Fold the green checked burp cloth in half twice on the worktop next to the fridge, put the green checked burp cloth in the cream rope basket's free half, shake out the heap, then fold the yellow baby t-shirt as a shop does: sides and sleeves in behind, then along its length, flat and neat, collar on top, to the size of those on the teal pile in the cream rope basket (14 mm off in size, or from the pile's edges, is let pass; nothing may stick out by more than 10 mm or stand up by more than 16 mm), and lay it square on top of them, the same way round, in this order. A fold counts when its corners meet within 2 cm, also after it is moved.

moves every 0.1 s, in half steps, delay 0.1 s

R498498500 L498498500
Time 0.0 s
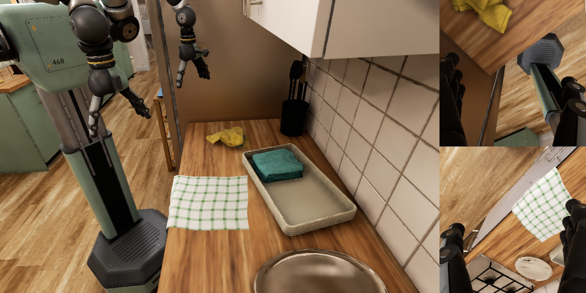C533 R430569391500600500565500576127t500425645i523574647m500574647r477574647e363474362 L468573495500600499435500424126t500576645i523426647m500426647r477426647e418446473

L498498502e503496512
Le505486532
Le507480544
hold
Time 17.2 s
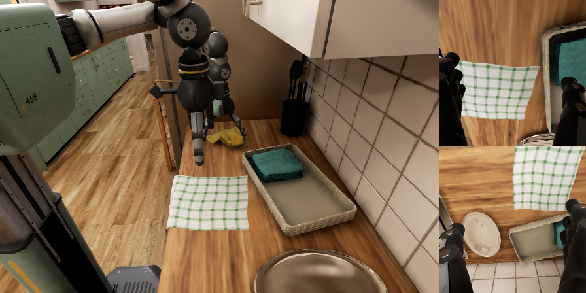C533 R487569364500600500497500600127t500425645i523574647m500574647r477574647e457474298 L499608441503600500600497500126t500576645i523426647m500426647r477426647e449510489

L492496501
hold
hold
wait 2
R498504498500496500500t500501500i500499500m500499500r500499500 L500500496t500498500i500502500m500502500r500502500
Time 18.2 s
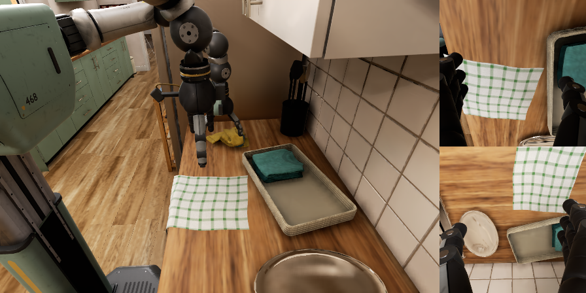C533 R488570364500600500493500600125t500428645i523570647m500570647r477570647e458475299 L498608441500600500600500502125t500572645i523430647m500430647r477430647e449509488

R512534499500472500500t500508500i500490500m500490500r500490500 L506510485t500491500i500511500m500511500r500511500
R512538501502468500500t500507499i500489499m500489499r500489499 L508510483t500493500i500511500m500511500r500511500
R514540500502466500500t500506499i500489499m500489499r500489499 L508510483t500494500i500511500m500511500r500511500
R514538500500468498500t500506500i500489500m500489500r500489500 L508510483t500494500i500511500m500511500r500511500
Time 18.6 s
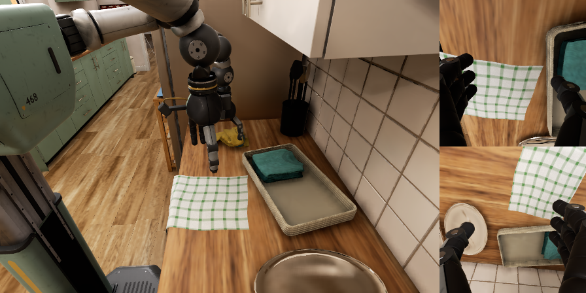C533 R491578364500600500471500596100t500439646i523556647m500556647r477556647e460479301 L501611438500600500600500502098t500560646i523444647m500444647r477444647e452511485

R514540498500468498500t500507499i500489500m500489500r500489500 L508510483t500493500i500511500m500511500r500511500
R514540500502466500500t500508499i500489500m500489500r500489500 L508510483t500492499i500511500m500511500r500511500
R514540500500466500500t500509500i500488500m500488500r500488500 L510510481t500491499i500512500m500512500r500512500
R514540502500468500500t500510500i500488500m500488500r500488500e511516523 L510510481t500490500i500512500m500512500r500512500
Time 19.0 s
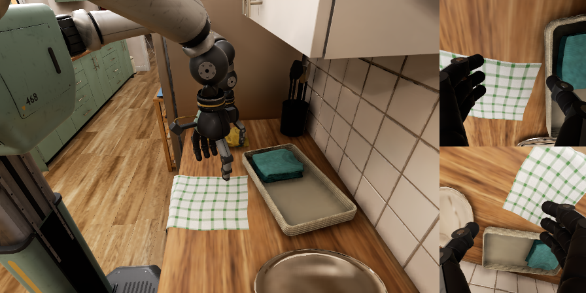C533 R495587364500600500448500586079t500446645i523543646m500543646r477543646e463483304 L503613435500600500600500502079t500554646i523457647m500457647r477457647e455512482

R514540500500468500500t500510500i500488500m500488500r500488500e511516523 L508512483t500490500i500512500m500512500r500512500
R514540500502466500500t500510500i500495500m500495500r500495500e510520519 L508512483t500490500i500505500m500505500r500505500
R514540500502466498500t500510500i500495500m500495500r500495500 L508510483t500490500i500505500m500505500r500505500
R516538500500468498500t500511500 L508510483t500490500
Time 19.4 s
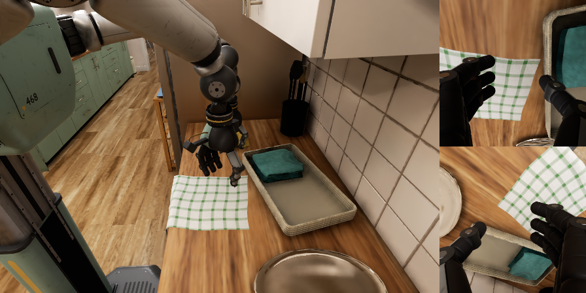C533 R499597365499600500428500570057t500457645i523530647m500530647r477530647e465486308 L506616431500600500600500502056t500543645i523470647m500470647r477470647e457514478

R514538500500468500500t500511500e514532517 L508510483t500489500
R514540502502468500500t500507499i500495499m500495499r500495499e517544510 L508512483t500493499i500505499m500505499r500505499
R514540500502468500500t500501500i500499500m500499500r500499500e515542510 L510512483t500499500i500501500m500501500r500501500
R514540500500466498500t500502500e512536515 L510510483t500498500
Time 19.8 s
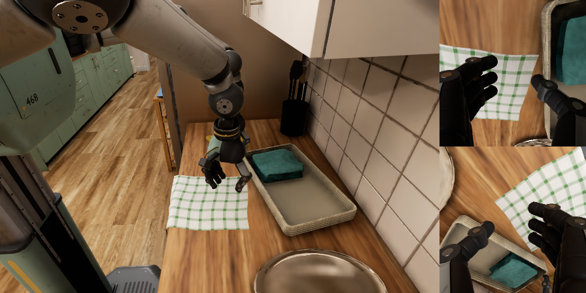C533 R503606365500600500413500550043t500467645i523528646m500528646r477528646e468493311 L508619427500600500600500502042t500533645i523473647m500473647r477473647e459516473

R514540500500466498500t500505499i500499500m500499500r500499500e511540513 L508510483t500497500i500498500m500498500r500498500
R516540500500466500500t500514497i500494499m500494499r500494499e513550509 L506510483t500497500
R516538500502468500500t500502500i500501500m500501500r500501500e511548511 L508510483
R514538502502468500500e508538515 L508510485
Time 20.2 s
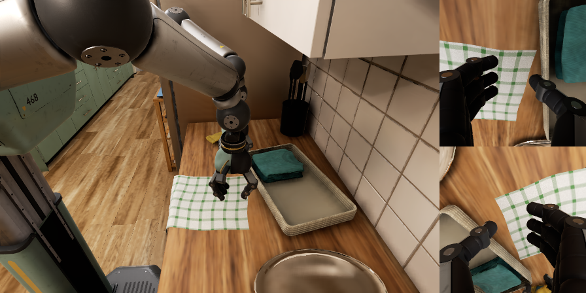C533 R506615366500600500404500527036t500472644i523525646m500525646r477525646e470501313 L511621424500600500600500502040t500531645i523472647m500472647r477472647e461518469

R512534501500470498500e506534517 L508510485
R510528501500476498500e505532513 L505508487
R506522501500482500500e505530508 L503506490
R504514502502488500500e503522508 L501502492
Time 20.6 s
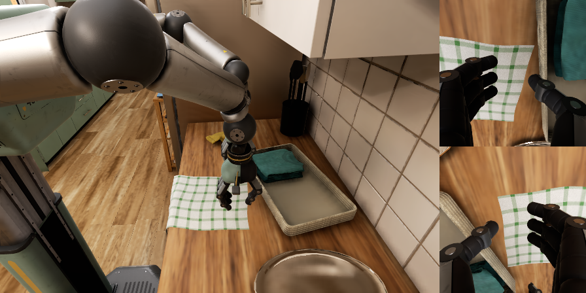C533 R510623366500600500400500505038t500472645i523527646m500527646r477527646e472508315 L513624421500600500600500502040t500530645i523472647m500472647r477472647e463520465

R502510500500492500500e501510510 L500502496
R498504498500496498500
L498498498
R498498498500500500500
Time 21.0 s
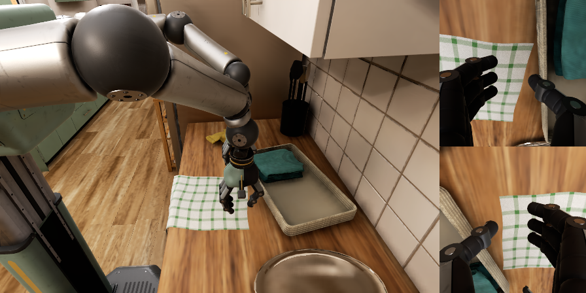C533 R511625366500600500400500498039t500471645i523527646m500527646r477527646e472510316 L513625420500600500600500502040t500530645i523472647m500472647r477472647e463520464

hold
hold
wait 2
R496496498
R494496497 L496498500502500500500
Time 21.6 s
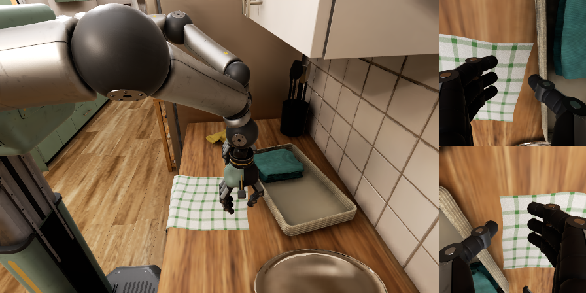C533 R511625366500600500400500498039t500471645i523527646m500527646r477527646e472510316 L514625420500600500600500502040t500530645i523472647m500472647r477472647e463520464

hold
L498498498
hold
hold
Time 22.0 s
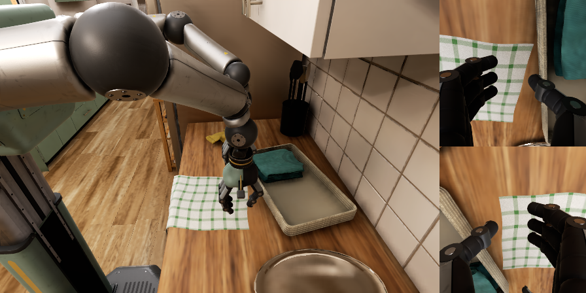C533 R510625366500600500400500498039t500471645i523527646m500527646r477527646e472510315 L513625420500600501600500502040t500530645i523472647m500472647r477472647e464520464

R498498500500504500500t500503500i500497500m500497500r500497500 L498498498500496500500t500496500i500503500m500503500r500503500
R498498500500508500500t500502500i500499500m500499500r500499500 L498498498500492500500t500496499i500502500m500502500r500502500
R498498500500512500500t500512497i500494499m500494499r500494499 L498498498500488500500t500487497i500507499m500507499r500507499
R498498500500516500500t500501500i500498500m500498500r500498500 L498498498500484500500t500498500i500502500m500502500r500502500
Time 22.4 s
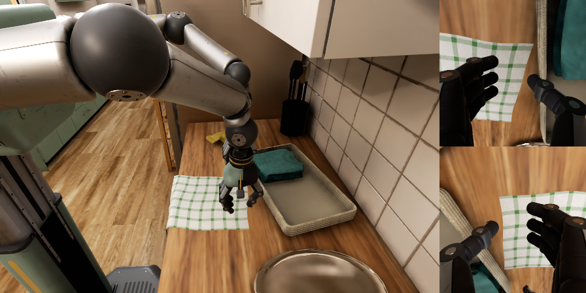C533 R510625366500600500400500501036t500473645i523526646m500526646r477526646e472510316 L514625420500600500600500505036t500528645i523474647m500474647r477474647e464521463

R498500502500522500500t500505499i500497500m500497500r500497500 L498498500500478500500t500495499i500503499m500503499r500503499
R498500502500528500500t500513496i500493498m500493498r500493498 L498498500500472500500t500487496i500508498m500508498r500508498
R498500502500532500500t500500501i500500501m500500501r500500501 L500498498500468500500t500502501i500500501m500500501r500500501
R500498502500532498500t500496502i500501501m500501501r500501501 L500500498500468498500i500499501m500499501r500499501
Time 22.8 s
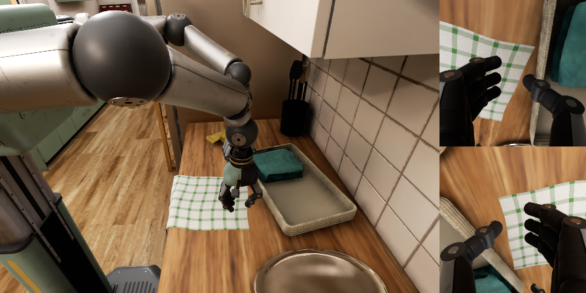C533 R510625367499600500401499517026t500479643i523522646m500522646r477522646e472512315 L514625420500600500598500521025t500521643i523478646m500478646r477478646e463522464

R500500500500532500500 L500502498500468498500
R498502502500532500500 L498502498500468500500
R498502502500532500500 L500500498502468500500i500499500m500499500r500499500
R500500502500532500500 L500500498502466500500
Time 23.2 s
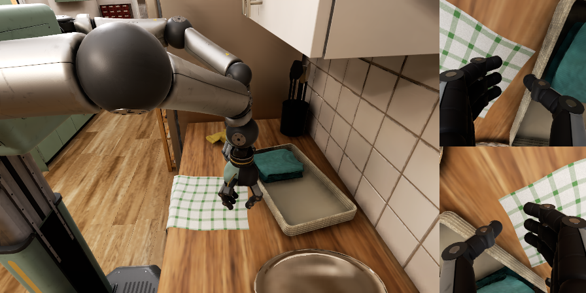C533 R511626367500600500408500540029t500476645i523523647m500523647r477523647e472515315 L514626420500600500590500544028t500524645i523478647m500478647r477478647e463524464

R500502502500532500500 L500502498500466500500
R498504502500534500500 L498504498500468500500
R498502502500534500500 L498502498500468500500
R498502502500532500500 L500502498500468500500
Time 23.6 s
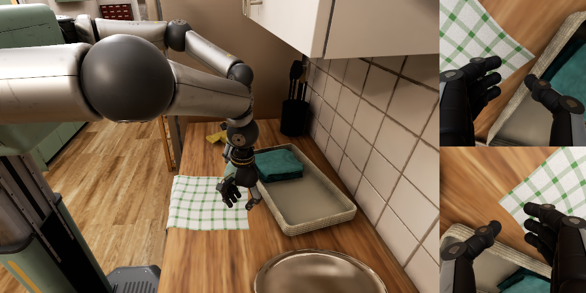C533 R511626368500600500421500562030t500476645i523523647m500523647r477523647e473518315 L515626419500600500576500565030t500524645i523477647m500477647r477477647e463526464

R498504502500532500500 L500504498500468500500
R498504502500532500500 L498504496500468500500e503504490
R500504502500532500500 L500504498500468500500
R500504500500532500500 L500504498500468498500
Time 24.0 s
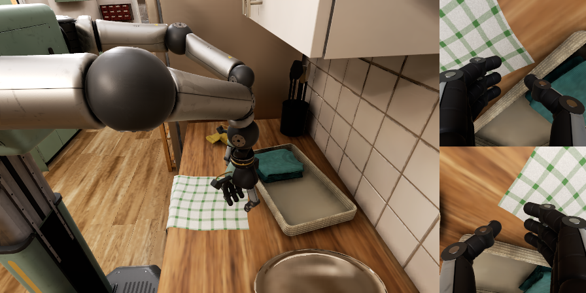C533 R511627369500600500439500579030t500476645i523523647m500523647r477523647e473521315 L515628419500600500558500582030t500524645i523477647m500477647r477477647e463528463

R498506500500532500500 L498506498500466498500e505508491
R498506502500532498500 L498506498500468500500
R498506502500532498500 L500506498500470500500e506500485
R498506502500530500500 L498508498502472500500
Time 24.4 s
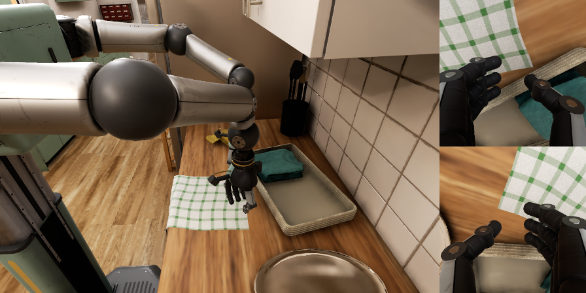C533 R512629369500600500460500592030t500476645i523523647m500523647r477523647e473524315 L515629419500600499536500593030t500524645i523477647m500477647r477477647e463529463

R500508500500522500500 L500508496502476500500
R498514500500516500500e502510516 L500512498500482500500
R498520502500516500500 L500518498500486500500
R500522502500514500500 L498524498500486500500
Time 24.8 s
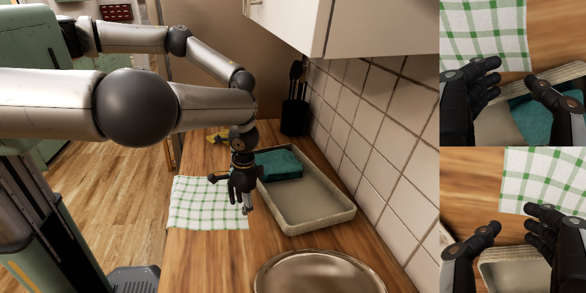C533 R512632370500600500477500597030t500476645i523523647m500523647r477523647e472526316 L516632419500600500518500598030t500524645i523477647m500477647r477477647e464531462

R498526502500514500500 L498526498500486498500
R500530500500514500500 L500528498500486498500
R498530500500514500500 L500530498500486500500
R498528500500512500500 L498528498500488500500
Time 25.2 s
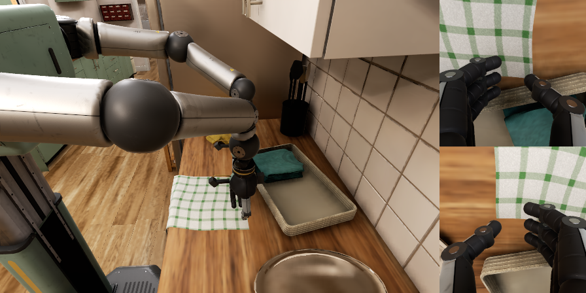C533 R512638370500600500488500599030t500476645i523523647m500523647r477523647e472531318 L516638419500600500508500600030t500524645i523477647m500477647r477477647e463535460

R498526500500510500500 L498524498500490500500
R498518500500508498500 L498518498500492500500
R498512498502506498500 L498514498500494500500
R498506498502504500500 L498506498
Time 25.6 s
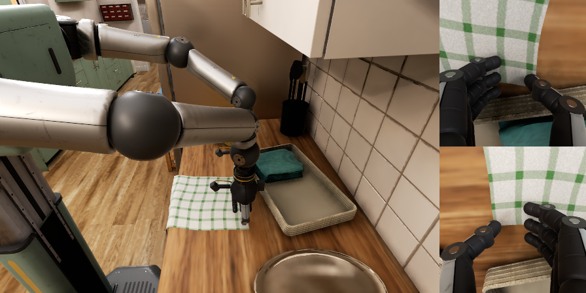C533 R513643371500600499496501600030t500476645i523523647m500523647r477523647e471535320 L517643418500600500500500600030t500524645i523477647m500477647r477477647e463539458

R498502498
hold
hold
R498500498 L498502500
R496504496 L498504502
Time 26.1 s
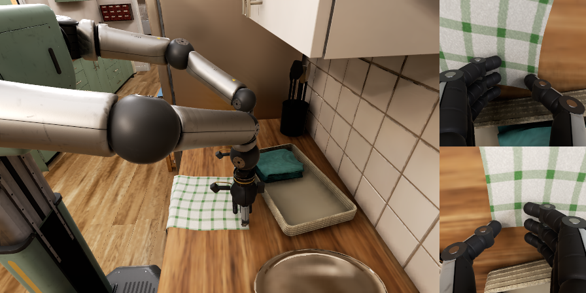C533 R513645371500600500498500600030t500476645i523523647m500523647r477523647e471536320 L517645418500600500498500600030t500524645i523477647m500477647r477477647e463540457

R495508494 L496508502
R495510494 L496508502
R498508496 L498508504
R500506498 L498506502
